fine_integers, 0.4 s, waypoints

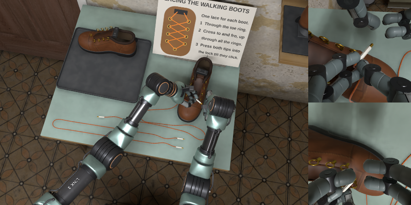R 715 -172 880, 34 16 -93, -86 -35 -37, 9, tips 0 -13 129, 12 12 131, -12 13 131. L 724 -107 880, 27 -60 -76, -95 -27 -13, 0, tips 0 4 146, 12 -7 148, -12 0 147. Base. Camera 184 -111 2144, 34 11 -93, 34 -94 1
71478,-17172,87964,-23219,15585,-2758,885,0,-1348,12939,1151,1239,13077,-1151,1255,13100,72356,-10670,88029,20971,-16615,8871,0,0,406,14636,1152,-742,14751,-1151,-46,14720,0,0,0

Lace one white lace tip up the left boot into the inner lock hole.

70569,-19089,88964,-25189,8880,-3039,892,0,-1363,12945,1151,1247,12993,-1152,1199,13093,72975,-10025,88429,20622,-16584,8687,0,0,-149,14454,1152,-211,14574,-1151,306,14568,-18,24,2
